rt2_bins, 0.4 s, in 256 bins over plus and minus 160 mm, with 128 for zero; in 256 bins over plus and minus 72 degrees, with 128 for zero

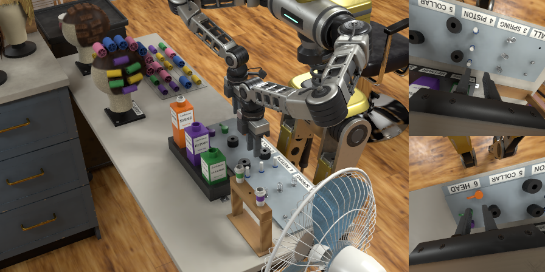R 246 -106 877, 0 0 -100, 0 100 0, 25. L 328 138 906, 0 -1 -100, 0 100 -1, 28. Base. Camera 1038 1428 1979, -32 -76 -57, -90 44 -7

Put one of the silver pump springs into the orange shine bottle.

0 128 128 128 128 128 128 198 101 186 89 128 128 128 189 128 128 128
